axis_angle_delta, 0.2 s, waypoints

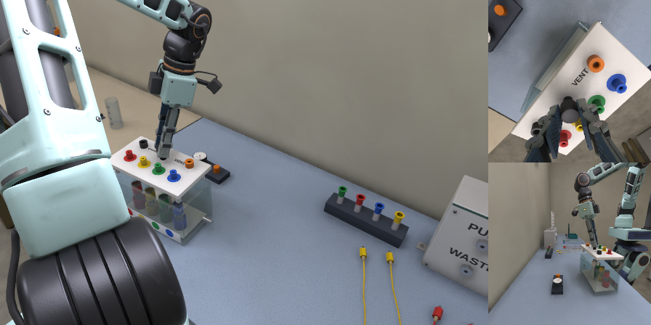R 388 349 972, -24 16 -96, -53 -85 -1, 25. Base. Camera -39 -191 1443, 64 46 -62, 60 -80 2

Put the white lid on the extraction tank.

position: 0.0 0.0 0.0; rotation: 0.12 0.82 -0.56 0.1; gripper: 0.0
base: 0.0 0.0 0.0
